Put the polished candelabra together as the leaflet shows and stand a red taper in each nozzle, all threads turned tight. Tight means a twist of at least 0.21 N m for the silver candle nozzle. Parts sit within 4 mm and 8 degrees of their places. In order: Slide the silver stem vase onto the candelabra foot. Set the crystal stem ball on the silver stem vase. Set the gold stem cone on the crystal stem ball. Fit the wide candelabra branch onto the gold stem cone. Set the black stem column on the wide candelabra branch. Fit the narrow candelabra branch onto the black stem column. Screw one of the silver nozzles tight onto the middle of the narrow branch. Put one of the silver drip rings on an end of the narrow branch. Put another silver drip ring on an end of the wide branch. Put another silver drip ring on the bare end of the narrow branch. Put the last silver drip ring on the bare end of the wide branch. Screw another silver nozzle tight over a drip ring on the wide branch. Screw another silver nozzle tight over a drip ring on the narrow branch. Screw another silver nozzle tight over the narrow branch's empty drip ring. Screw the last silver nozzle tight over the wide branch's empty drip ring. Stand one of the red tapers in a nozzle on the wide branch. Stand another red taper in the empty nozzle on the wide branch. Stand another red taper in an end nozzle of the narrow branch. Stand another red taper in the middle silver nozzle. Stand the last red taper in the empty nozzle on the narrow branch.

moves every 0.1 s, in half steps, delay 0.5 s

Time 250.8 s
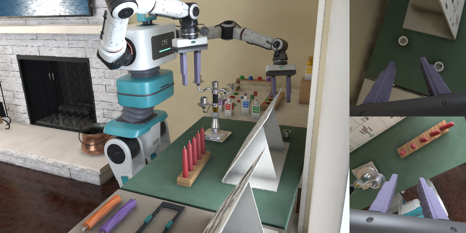C519 R512584569500600501413501450044e461504518 L619628630500593463400499497052e564548705

R492504473 L505518482495490498500
R498500492 L503506496
hold
hold
hold
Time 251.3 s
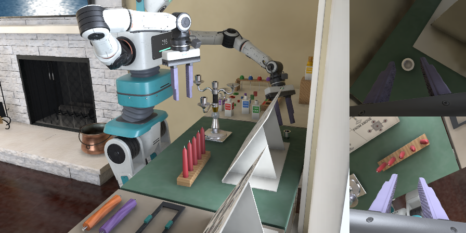C519 R503590545500600501413501450044e441517505 L620646612514587453405499469052e566557697

hold
R503498501
hold
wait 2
L501522502
L503544501502500499500
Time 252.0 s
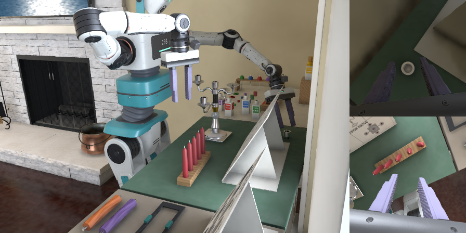C519 R503591543500600500413500450044e439519504 L621648611516587453406499467052e566558695

L500550500
L501540502
L500524500
hold
hold
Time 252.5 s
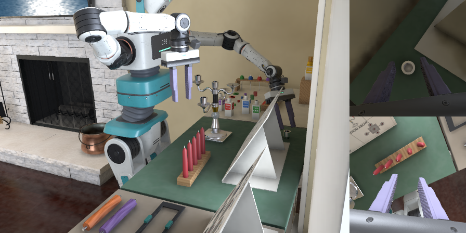C519 R503590543500600500413500450044e439519504 L621651611516587453406499467052e566559695

L501498502500500500466
hold
hold
hold
hold
hold
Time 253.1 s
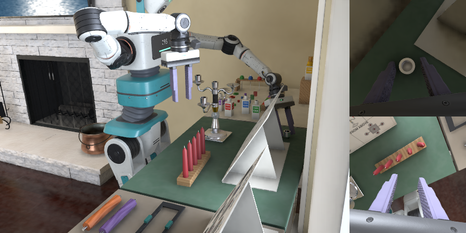C519 R503590543500600500413500450044e439519504 L621658611516587453406500467052e566564692

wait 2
L500478500
L500454500500496500500
L499434503500484500500
L494422507500472500500
L489414510500468500500
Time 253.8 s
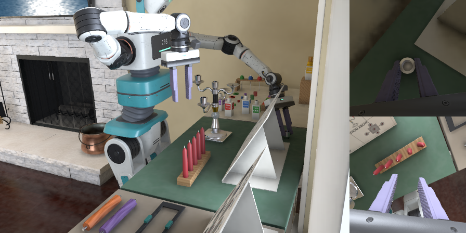C519 R503590543500600500413500450044e439519504 L621658611516587453406500467028e566564692

L483414510500466500500
L479414512501464502500e489438523
L476416514501462502500e487458528
L472418511498464501500e486464527
L468418511498464501500e486460518
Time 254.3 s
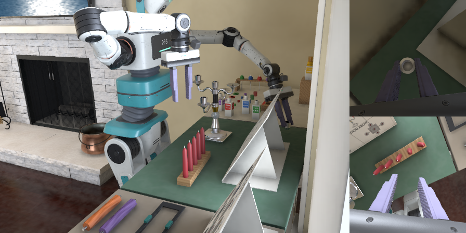C519 R503590543500600500413500450044e439519504 L621645612522587455410500456028e566553697

L463420511501464502500e486454509
L459422511501464502500
L451426508501464502500
L445430506501464502500
L440436504501464502500
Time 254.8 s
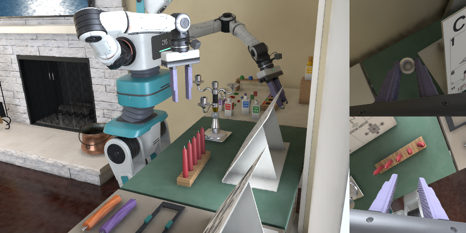C519 R503590543500600500413500450044e439519504 L615621615536586465430500429028e563537704

L435442502501464502500e485448469
L427448499501462502500
L420456495501462502500
L417466493501464502500
L415476489500466500500
